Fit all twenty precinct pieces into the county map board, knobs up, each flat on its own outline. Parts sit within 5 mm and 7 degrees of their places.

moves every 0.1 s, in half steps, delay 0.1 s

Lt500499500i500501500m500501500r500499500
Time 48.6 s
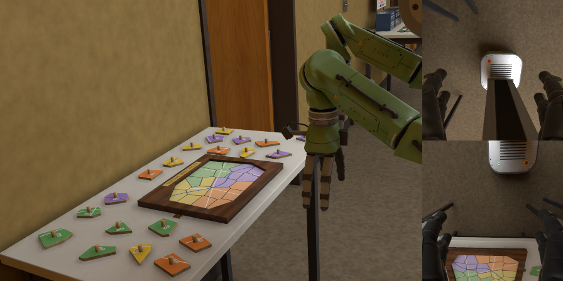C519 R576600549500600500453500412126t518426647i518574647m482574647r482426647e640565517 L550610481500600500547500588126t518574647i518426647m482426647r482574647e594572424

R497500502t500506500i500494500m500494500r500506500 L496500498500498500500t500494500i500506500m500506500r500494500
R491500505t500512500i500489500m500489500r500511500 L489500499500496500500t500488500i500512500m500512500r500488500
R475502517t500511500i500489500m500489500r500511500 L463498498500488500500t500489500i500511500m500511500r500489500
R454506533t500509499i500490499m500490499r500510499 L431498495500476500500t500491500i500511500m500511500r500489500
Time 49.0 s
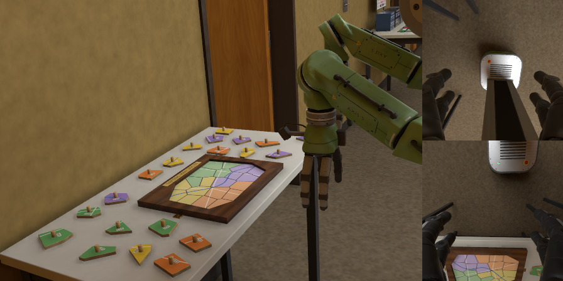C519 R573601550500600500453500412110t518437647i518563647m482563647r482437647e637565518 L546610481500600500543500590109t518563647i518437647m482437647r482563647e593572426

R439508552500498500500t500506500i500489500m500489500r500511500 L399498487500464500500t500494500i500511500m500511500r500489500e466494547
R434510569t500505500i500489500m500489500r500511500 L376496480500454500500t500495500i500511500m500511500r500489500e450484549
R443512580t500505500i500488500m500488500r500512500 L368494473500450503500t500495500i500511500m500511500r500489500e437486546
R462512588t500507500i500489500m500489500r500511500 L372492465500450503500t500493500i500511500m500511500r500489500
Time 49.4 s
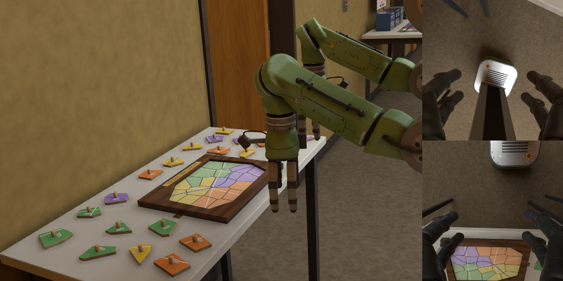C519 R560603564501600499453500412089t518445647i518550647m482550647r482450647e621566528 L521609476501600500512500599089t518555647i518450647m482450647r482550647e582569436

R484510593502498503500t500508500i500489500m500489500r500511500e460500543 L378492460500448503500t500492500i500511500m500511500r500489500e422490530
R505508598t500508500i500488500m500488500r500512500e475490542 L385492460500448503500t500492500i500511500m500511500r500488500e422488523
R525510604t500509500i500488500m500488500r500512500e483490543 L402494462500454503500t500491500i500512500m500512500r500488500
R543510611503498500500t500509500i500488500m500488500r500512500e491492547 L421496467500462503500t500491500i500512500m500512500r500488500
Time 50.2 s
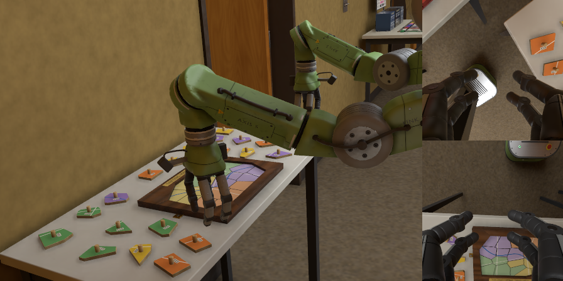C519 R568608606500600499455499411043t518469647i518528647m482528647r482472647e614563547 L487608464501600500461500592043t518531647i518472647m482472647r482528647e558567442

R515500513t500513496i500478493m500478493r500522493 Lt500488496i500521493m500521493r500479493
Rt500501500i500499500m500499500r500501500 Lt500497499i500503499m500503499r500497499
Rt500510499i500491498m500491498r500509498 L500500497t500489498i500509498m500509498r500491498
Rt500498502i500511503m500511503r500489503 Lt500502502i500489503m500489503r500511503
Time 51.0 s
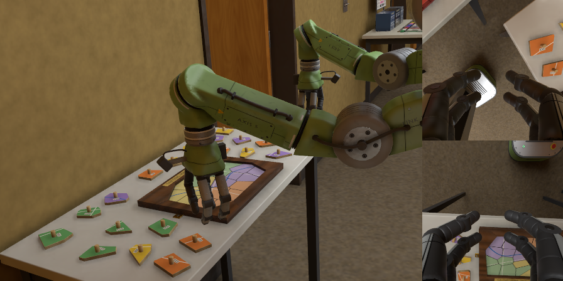C519 R570608608500600500455500411035t518474647i518526646m482526646r482474646e614563547 L487608464500600500461500592035t518526647i518474646m482474646r482526646e558567442

L503498498
L503498498
hold
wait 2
B504500499
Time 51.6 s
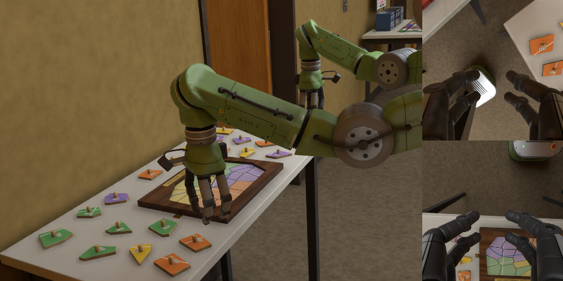C519 R571608608500600500455500411036t518474647i518526646m482526646r482474646e614563547 L487608464500600500461500592036t518526647i518474646m482474646r482526646e558567442

B510499497
B517499495
B523499493
B529498491
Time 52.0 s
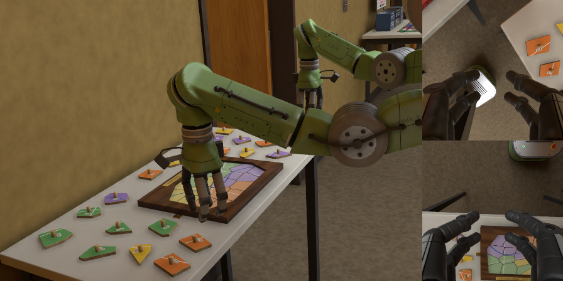C519 R568608611500600500454500411036t518474647i518526646m482526646r482474646e609563551 L483607468500600500462500593036t518526647i518474646m482474646r482526646e551567447

B535498489
B540498488
B544497487
B548497486
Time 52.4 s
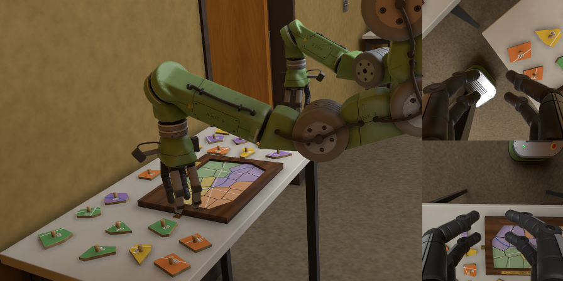C519 R559608622500600500451500413036t518474647i518526646m482526646r482474646e598563561 L469608482500600500466500594036t518526647i518474646m482474646r482526646e536567459

B551497485
B553497484
B554496483
R502498499 B555496483
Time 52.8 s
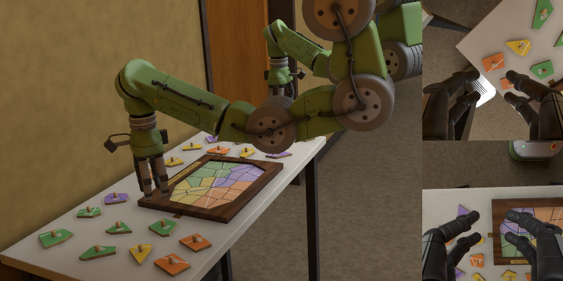C519 R547608637500600500447500415036t518474647i518526646m482526646r482474646e583563574 L451608502500600500470500595036t518526647i518474646m482474646r482526646e516567476

B555496484
B553497484
B551497485
B549497485
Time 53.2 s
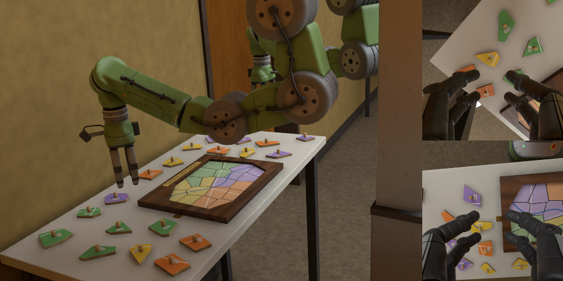C519 R535608654500600500443500418036t518474647i518526646m482526646r482474646e568563589 L432608524500600500475500597036t518526647i518474646m482474646r482526646e497567494

B545497486
B540498488
B536498489
B531498491
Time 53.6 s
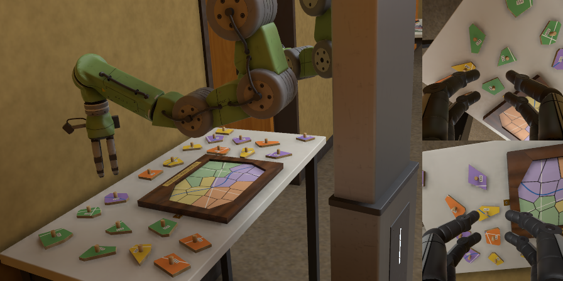C519 R527608668500600500440500420036t518474647i518526646m482526646r482474646e558563601 L418608542500600500479500598036t518526647i518474646m482474646r482526646e483567508

B525498493
B518499494
B512500496
hold
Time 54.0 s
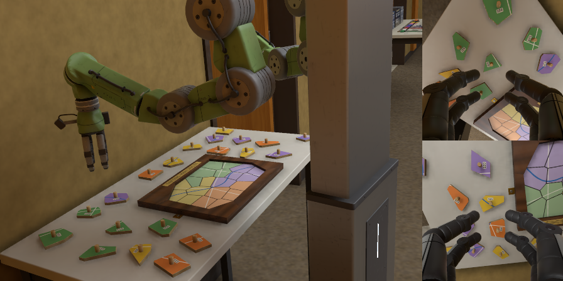C519 R522608676500600500438500422036t518474647i518526646m482526646r482474646e553563607 L411608552500600500481500598036t518526647i518474646m482474646r482526646e476567516

hold
hold
hold
hold
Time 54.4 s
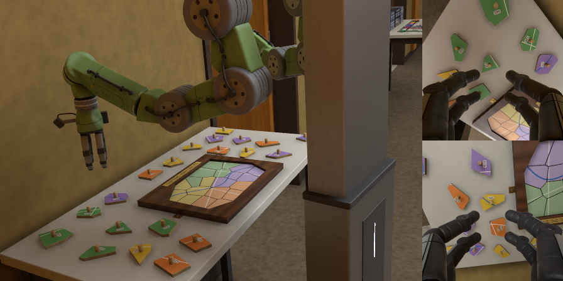C519 R523608675500600500438500422036t518474647i518526646m482526646r482474646e553563607 L412608552500600500481500598036t518526647i518474646m482474646r482526646e476567516

hold
R500502500 L500502500
R502510499e500510500 L500510497e500510500
R502522496e498524501 L502522496e498526501
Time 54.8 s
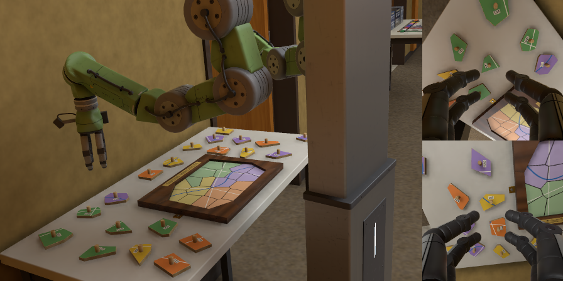C519 R522609676500600500438500422036t518474647i518526646m482526646r482474646e553564607 L411608552500600500481500598036t518526647i518474646m482474646r482526646e476568516

R502534496e498538501 L505536496e498538501
R503544498e498546501 L503546498e500546500
R502550499e498548501 L500552500e498548501
R500550500e498548501 L500550500e498548501
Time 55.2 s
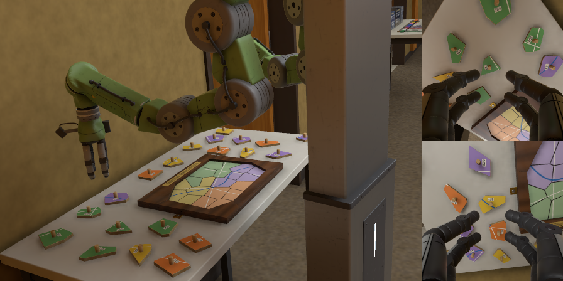C519 R523618676500600500438500422036t518474647i518526646m482526646r482474646e553574607 L411618552500600500481500598036t518526647i518474646m482474646r482526646e476578516

R499546498e498546501 L502544499e498546501
R500542497e498544501 L500542497e498544501
R503540498e498544501 L500542497e498542501
R503540498e498542501 L503540498e498542501
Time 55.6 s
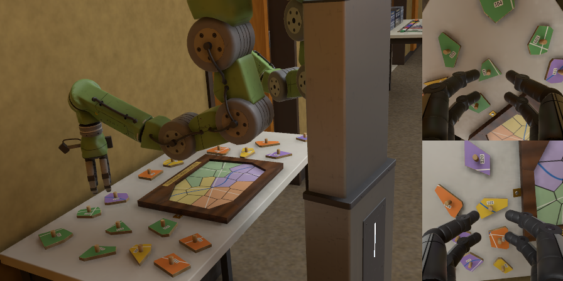C519 R522628676500600500438500422036t518474647i518526646m482526646r482474646e553584607 L411628552500600500481500598036t518526647i518474646m482474646r482526646e476588516

R500540497e498542501 L502540499e498542501
R500540497e498540501 L502540499e498542501
R502534499e500538503 L502534499e498538501
R502524499e498532504 L502524499e497530502
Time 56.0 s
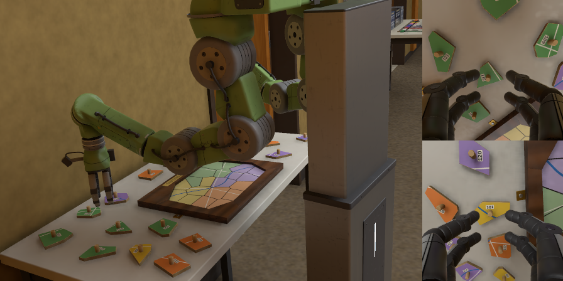C519 R522637676500600500438500422036t518474647i518526646m482526646r482474646e553593607 L411637552500600500481500598036t518526647i518474646m482474646r482526646e476597516

R502512499e498516504 L502512499e496518501
Le497506502
hold
hold
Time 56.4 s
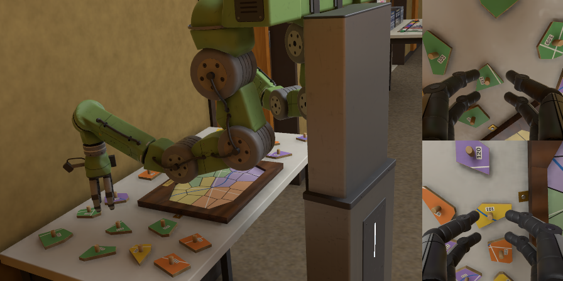C519 R522640676500600500438500422036t518474647i518526646m482526646r482474646e553595607 L411640552500600500481500598036t518526647i518474646m482474646r482526646e476599516

hold
R498502501500498500500t500502500i500499500m500499500r500501500 L493502498500496500500
R497504502500496500500t500503499i500496499m500496499r500504499 L482504496500490500500
R491508507500492500500t500510497i500486496m500486496r500514496 L456506496500476500500
R486512511500488500500t500501500i500499500m500499500r500501500 L429510494500458500500
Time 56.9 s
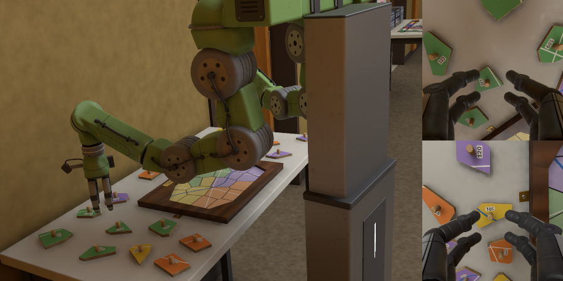C519 R522640676500600500440500420031t518477646i518523646m482523646r482477646e552595608 L408640552500600500475500597036t518526647i518474646m482474646r482526646e472599517

R481516515501484502500t500507498i500492498m500492498r500508498 L401514493501444502500
R481520517501482502500t500496501i500505502m500505502r500495502 L385514493501436502500
R485526514500486500500 L393510492501440502500
R491528507500490500500t500495502 L413508492500450503500
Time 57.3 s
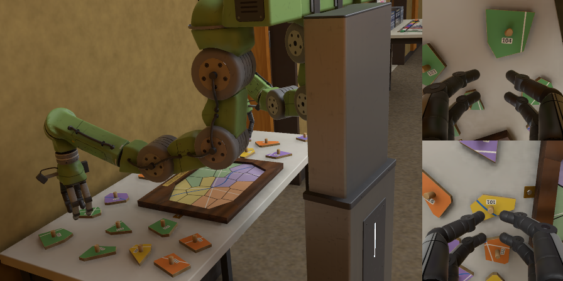C519 R518645680500600499449500414023t518480645i518519645m482519645r482481645e550596612 L386643550501600500437501578036t518526647i518474646m482474647r482526647e453596521

R498522501 L447506493501468504500
R504514499 L476502496501484504500
hold
L500498497501498502500
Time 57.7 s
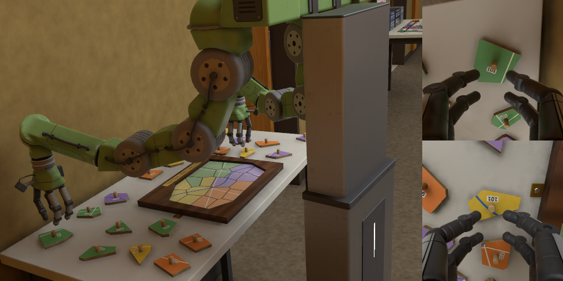C519 R517649681500600499452500412030t518477647i518522646m482522646r482478646e550598612 L376645549501600499423501563036t518526647i518474646m482474647r482526647e447594522

hold
R499500498 L500500500
R499502498t500503500i500498500m500498500r500502500
R502510499t500505500i500496500m500496500r500504500
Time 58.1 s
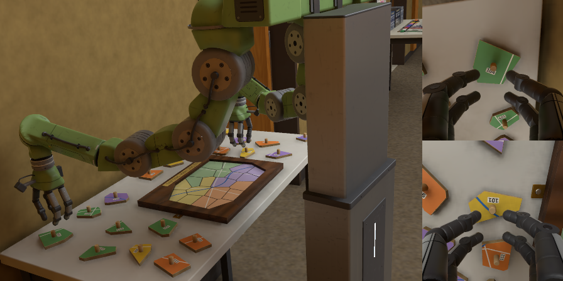C519 R517650681500600499452500412029t518477647i518522646m482522646r482478646e549598612 L375645549500600500422500563036t518526647i518474646m482474647r482526647e447594522

R502520499501500502500t500505500i500496500m500496500r500504500
R502524499t500505500i500496500m500496500r500504500
R502524499t500505500i500496500m500496500r500504500
R502516499t500505500i500496500m500496500r500504500
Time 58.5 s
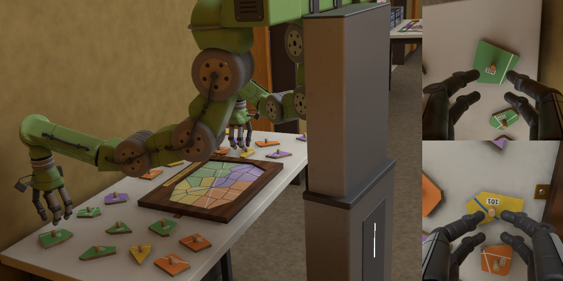C519 R517654681500600500452500412018t518483647i518518646m482518646r482482646e550600611 L376645549500600500422500563036t518526647i518474646m482474647r482526647e447595522

R500508497t500505500i500496500m500496500r500504500
Rt500505500i500496500m500496500r500504500
Rt500505500i500496500m500496500r500504500
Rt500500499i500501500m500496500r500504500
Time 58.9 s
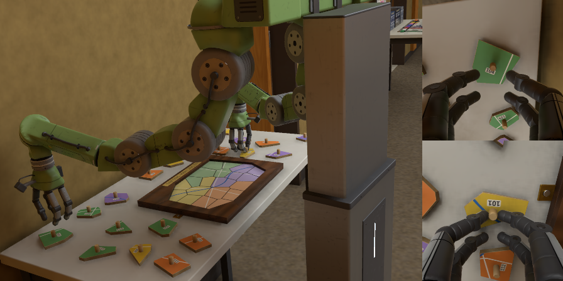C519 R517656681500600500452500412009t518489647i518514647m482513646r482487646e550601611 L375645549500600500422500563036t518526647i518474646m482474647r482526647e447595522

Rm500496500r500504500
Rt500500499m500496500r500504500
Rm500495500r500505500
Rt500499500m500495500r500505500 Lt500497500i500503500m500503500r500497500
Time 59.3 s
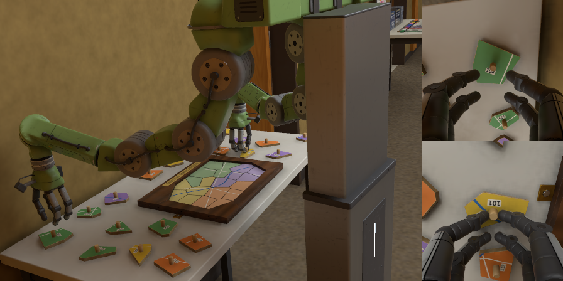C519 R517656681500600500452500412011t518489646i518515647m482509646r482491646e550601611 L375645549500600500422500563036t518526647i518474647m482474647r482526647e447595522

Rt500501499i500497499m500498499r500502499 Lt500496499i500505499m500505499r500495499
Rt500505498i500491497m500494496r500506496 Lt500489497i500515496m500515496r500485496
Rt500508497i500489496m500491495r500509495 Lt500498500i500503500m500503500r500497500
Rt500505499i500494498m500494498r500506498 Lt500503501i500497501m500497501r500503501
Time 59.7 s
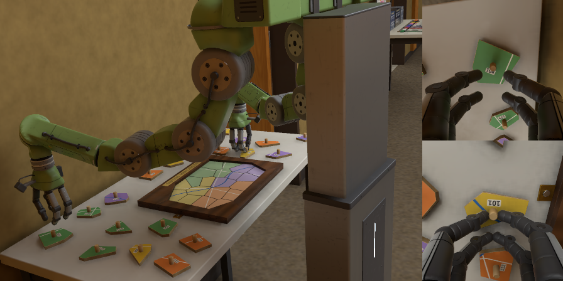C519 R517656681500600500452500412008t518489646i518513646m482506646r482494646e550601611 L375645549500600500422500563019t518518645i518483645m482483645r482517645e447595522

R502494499
R502486499i500494498
R502466499m500494497r500506497 L502502499
R499448496t500505498i500493498m500493497r500507497 L502506499
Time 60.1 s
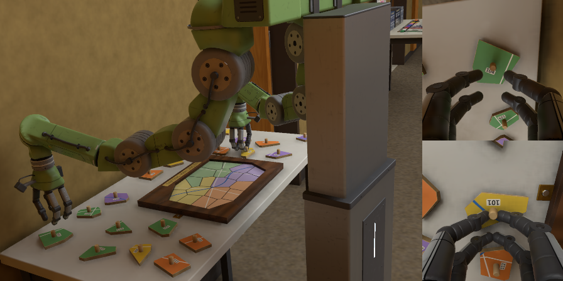C519 R517654681500600500452500412007t518490646i518513646m482506646r482494646e550599611 L375645549500600500422500563029t518523646i518478646m482478646r482522646e447595522

R488442481t500506498i500492498 L502512499
R475448464i500491497m500492496r500508496 L502516499
R456468440500498500500t500507497i500490496m500491496r500509496 L503516498
R438488417 L502512499501500502500
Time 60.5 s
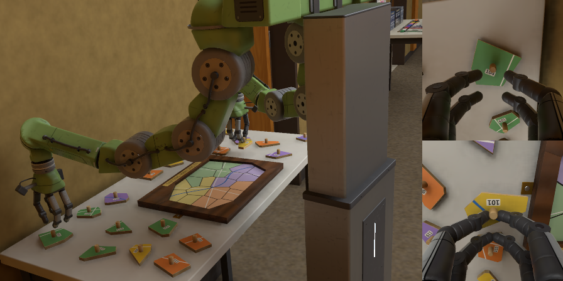C519 R513642675499600501452500412007t518490646i518513646m482506646r482494646e549596607 L376648549500600500422500563030t518523646i518477646m482477646r482523646e447596522

R430496403499498498500
R425498396
R423500398498498501500
R422500396498496501500
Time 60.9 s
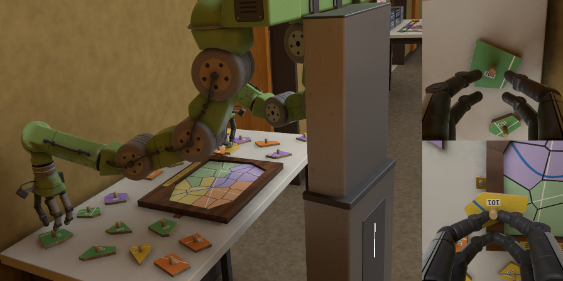C519 R497642654500600501453501411006t518491646i518513646m482506646r482494646e547599597 L375650549500600500422500563030t518523646i518477646m482477646r482523646e447596522

R422500396
R423500398e476500476 Le498500501
R423500398498498501500e471500479
R422500396498496501500e467500480
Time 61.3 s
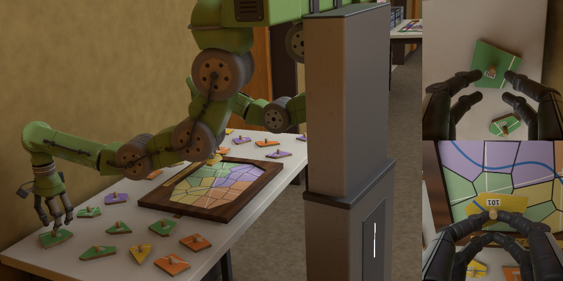C519 R480642631501600501455501411006t518491646i518513646m482506646r482494646e542600590 L375650549500600500422500563030t518523646i518477646m482477646r482523646e447597522

R424500395
R423498398497498502500
R428504404
R435510413498498501500
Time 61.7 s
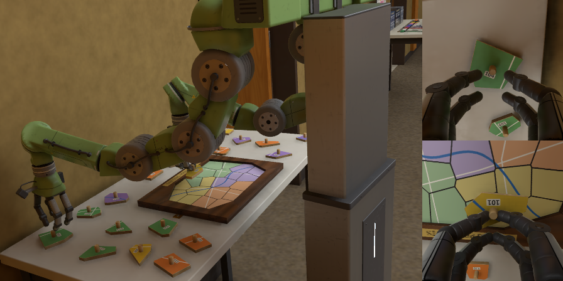C519 R463642608501600501457501410006t518491646i518513646m482506646r482494646e533600586 L375650549500600500422500563030t518523646i518477646m482477646r482523646e447597522

R453520436
R471528459
R488528481 L504498499
R499520496
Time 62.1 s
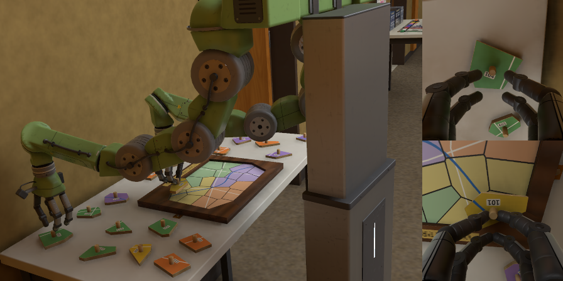C519 R454647596501600501458501409006t518491646i518513646m482506646r482494646e528602583 L375650549500600500422500563030t518523646i518477646m482477646r482523646e448597522

R503510500
hold
hold
R502500503500510503500 L503508500t500498500i500502500m500502500r500498500
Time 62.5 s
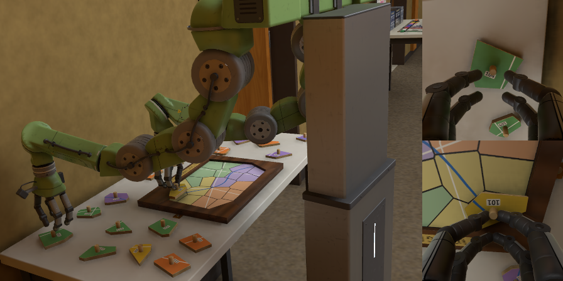C519 R454649595500600500458501409006t518491646i518513646m482506646r482494646e528603583 L375650549500600500422500563030t518523646i518477646m482477646r482523646e448597522

R501502504501518502500 L502520503t500496500i500504500m500504500r500496500
R502502503500512500500 L502524503t500496500
R501502502500504500500 L504522502t500496500i500504500m500504500r500496500
R503508500 L504514499t500496500i500504500m500504500r500496500
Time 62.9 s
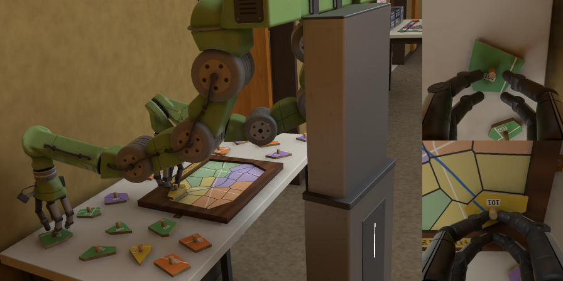C519 R454650596500600500450500413006t518491646i518513646m482506646r482494646e528604583 L375654549500600500422500563022t518519646i518481646m482481646r482519646e448599522

R504510499 L504506499t500496500i500504500m500504500r500496500
R502510499 Lt500496500i500504500m500504500r500496500
R500508500 Lt500496500i500504500m500504500r500496500
R500504500 Lt500496500i500504500m500504500r500496500
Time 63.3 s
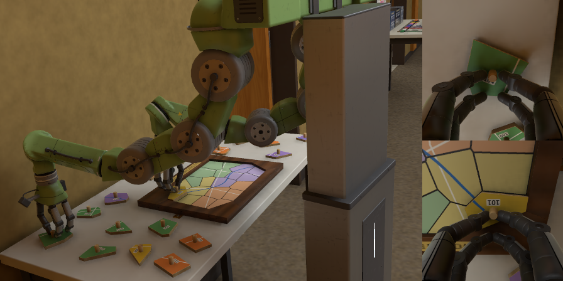C519 R454652596500600501450501413006t518491646i518513646m482506646r482494646e528605583 L376656549500600500422500563013t518514646i518485646m482485646r482515646e448599522

Lt500496500i500504500m500504500r500496500
Lt500501500i500499500m500504500r500496500
Lm500504500r500496500
Rt500505498i500493498m500493497r500507497 Lm500504501r500496501
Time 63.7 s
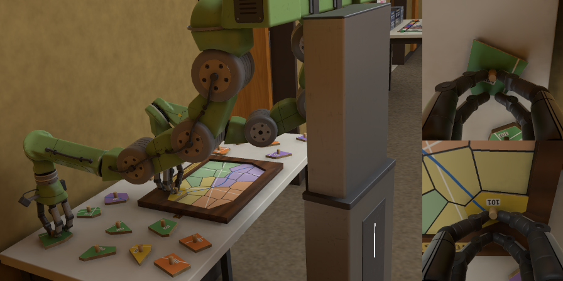C519 R453653596500600501450501413006t518491646i518513646m482506646r482494646e528605583 L376656549500600500422500563011t518513647i518486647m482490646r482510646e448599522

Rt500502499i500498499m500498499r500502499 Lm500504500r500496500
R503500500t500499500i500501500m500501500r500499500 Lt500499500i500501500m500501500r500499500
Rt500499500i500501500m500501500r500499500 L503494500t500495498i500507498m500505497r500495497
Rt500498500i500502500m500502500r500498500 L503486500t500492497i500511496m500510495r500490495
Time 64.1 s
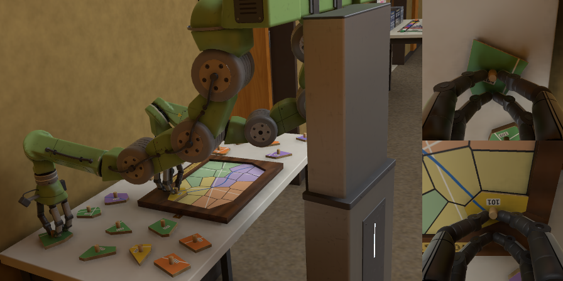C519 R453653596500600501450501413009t518489646i518514646m482507646r482493646e528605583 L376656549500600500422500563011t518513647i518486646m482493647r482507647e448599522

Rt500498500i500503500m500502500r500498500 L503464500
R504496499t500494500i500506500m500507500r500493500 L507446502
R504488499t500489500i500514500m500514500r500486500 L521440514500504500500
R503480500t500488500i500513500m500516500r500484500 L539448528499510498500
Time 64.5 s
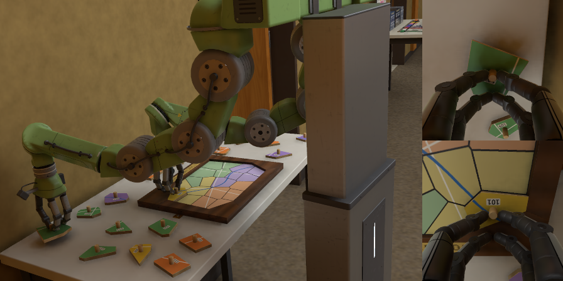C519 R454652596500600501450501413018t518485646i518518646m482512646r482488646e528605583 L376647550499600501423499563008t518512646i518488646m482494646r482506646e449597522

R506470505500502500500i500507500 L564466547499518498500
R515464513500504500500i500501500 L587486564500524500500
R536472530500508500500i500498500 L603496574500526500500
R558482552500514500500 L608498578499528498500
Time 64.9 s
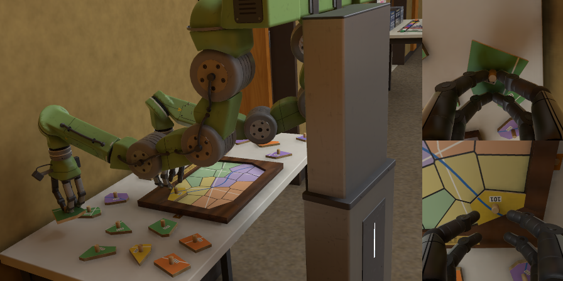C519 R456646598500600501448501415037t518474646i518527646m482525646r482475646e531603584 L391642562499600501433499574008t518512646i518488646m482494646r482506646e459599526

R577492570500520500500 L611500581499530498500
R586498585499524498500 L611500581499530498500
R579500598499526498500 L610500580499530498500
R568500607502526499500 L608500581500530497500
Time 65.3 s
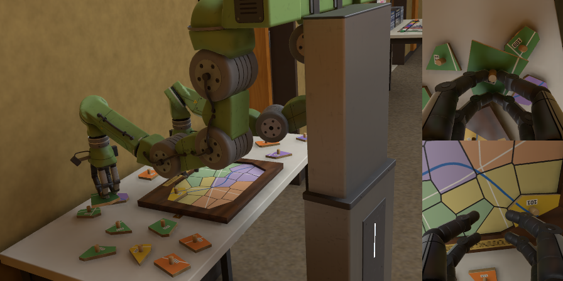C519 R472645615499600500435500424036t518474646i518526646m482526646r482474646e541604588 L414642580499600500450500587008t518512646i518488646m482494646r482506646e471601531

R566500611502526499500e518490529 L607500579500530497500e519502515
R573502611500526497500 L607500579502530499500
R584500609502526499500 L608498578500530500500
R595498603502526499500 L608498578500530500500
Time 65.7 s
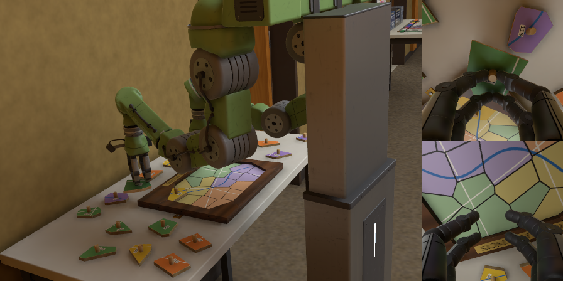C519 R486645639500600500422500438035t518474646i518526646m482526646r482474646e546603594 L437642598499600500472500596008t518512646i518488646m482494646r482506646e480601538

R606498595502526499500 L607498576502528499500
R612500583502524499500 L604498576502528499500
R617500569502524499500 L604498576502530499500
R621498561502526499500 L603498574502530499500
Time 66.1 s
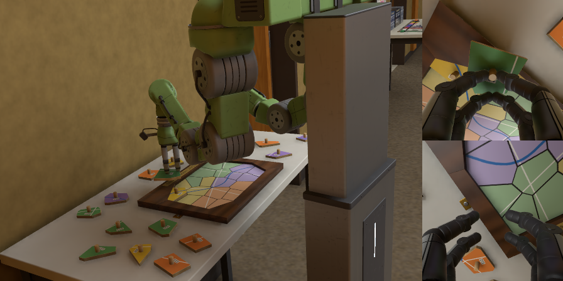C519 R509645660499600500411499454035t518474646i518526646m482526646r482474646e552603599 L461642616499600499494501600008t518512646i518488646m482494646r482506646e487599548

R615498557502526499500 L595504571502526499500
R605500558500526497500 L587510564502524499500
R587500557500522497500 L563520545503518498500
R566498553502516499500 L538528526503512498500
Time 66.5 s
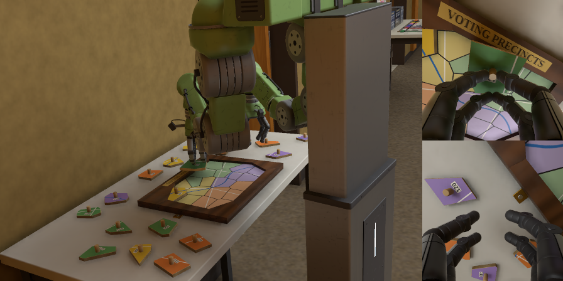C519 R533645673499600499404499472035t518474646i518526646m482526646r482474646e557602604 L481644632499600499513501599008t518512646i518488646m482494646r482506646e494596558

R540496535503510498500 L516528511
R519498515503506498500 L503520500
R508496504 L499510496503500500500
hold
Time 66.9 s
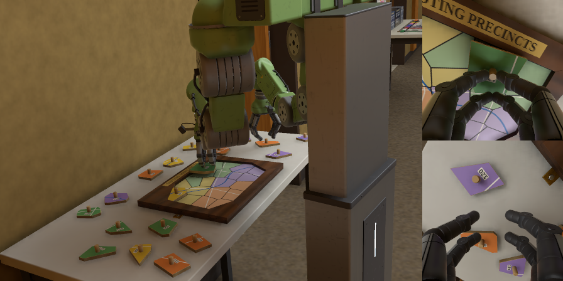C519 R541645681500600500402500479035t518474646i518526646m482526646r482474646e558602608 L484649634500600500517500599008t518512646i518488646m482494646r482506646e495598558

R500498497500500500500
hold
hold
hold
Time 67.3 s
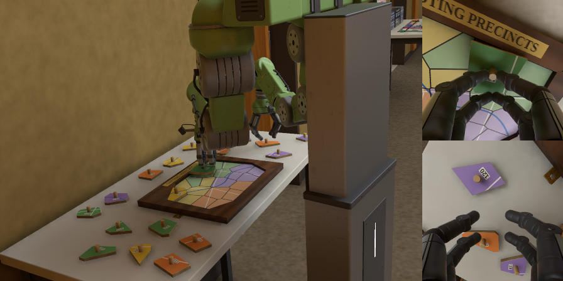C519 R541645681500600500402500479035t518474646i518526646m482526646r482474646e558602608 L484649634500600500517500599008t518512646i518488646m482494646r482506646e495598558

R498498497 L498498497
hold
R499496496
hold
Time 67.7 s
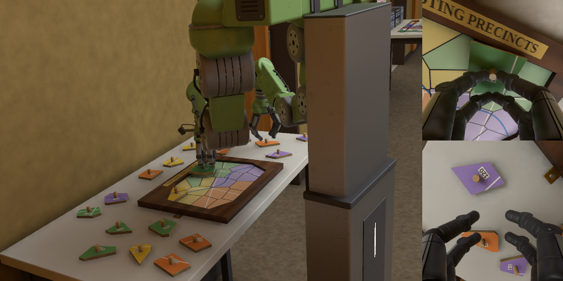C519 R541645681500600500402500479035t518474646i518526646m482526646r482474646e558602608 L484649634500600500517500599008t518512646i518488646m482494646r482506646e495598558

hold
hold
L498496494506504495500
L497496490513506490500
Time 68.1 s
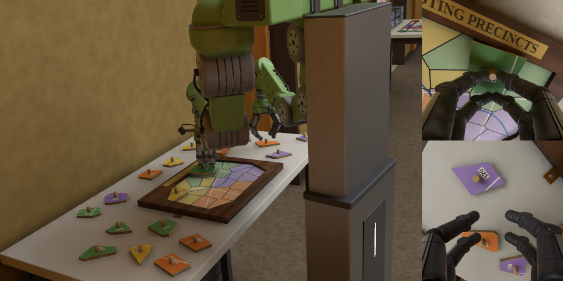C519 R541645681500600500402500479035t518474646i518526646m482526646r482474646e558602608 L483649634501600502518498598008t518512646i518488646m482494646r482506646e494599557

L497496490514508489500
L498496491514508489500
L498496494
hold
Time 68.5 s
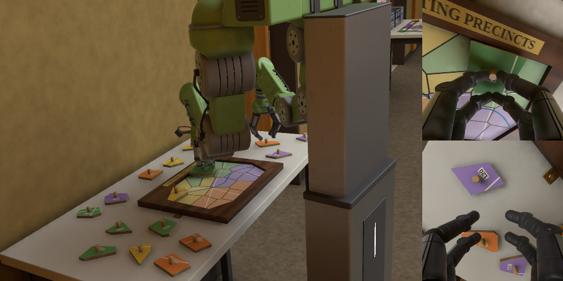C519 R540645680500600500402500479035t518474646i518526646m482526646r482474646e558602608 L483649633508599511522487597008t518512646i518488646m482494646r482506646e493603552

hold
hold
hold
hold
